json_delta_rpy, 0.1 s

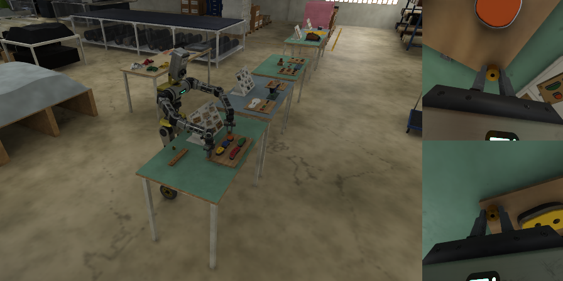R 555 -317 41, 0 0 -100, 5 100 0, 27. L 545 103 41, 0 0 -100, -94 -35 0, 26. Base. Camera 1368 -1855 1313, -39 74 -54, 88 47 1

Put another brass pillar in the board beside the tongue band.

{"right": {"rotation": {"roll": 0.1, "pitch": 0.0, "yaw": -12.7}, "grip": 0.13}, "left": {"rotation": {"roll": -0.3, "pitch": -0.2, "yaw": -12.8}, "grip": 0.14}}
